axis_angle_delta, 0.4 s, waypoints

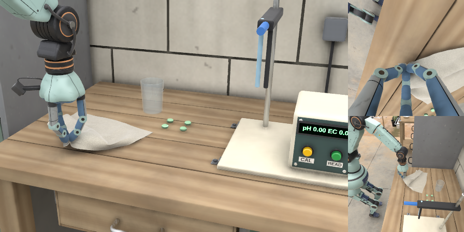R 468 -93 50, 1 0 -100, 100 -4 1, 0, tips 0 -7 147, 6 5 147, -7 4 148. Camera -298 -609 463, 88 30 -38, 32 -95 0

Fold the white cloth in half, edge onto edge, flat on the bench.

position: -2.2 -2.4 -0.8; rotation: -0.03 -0.01 1.00 17.5; gripper: 3.3; thumb: 0.0 2.5 -1.7; index: -3.0 -1.9 -2.7; middle: 3.1 -1.8 -2.8
